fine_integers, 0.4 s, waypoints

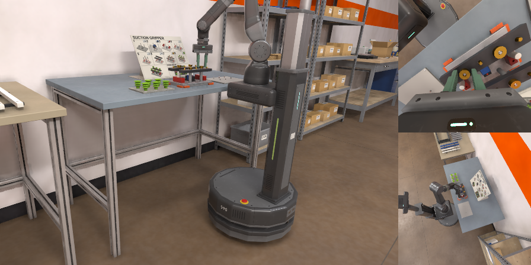R 350 156 965, 0 0 -100, 51 86 0, 33. Base. Camera -880 1415 1153, 66 -68 -33, -70 -71 5
35039,15608,96546,8217,30291,15,3282,0,0,0

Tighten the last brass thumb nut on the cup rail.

35059,15575,96463,-5686,30879,23,3282,-8,0,2
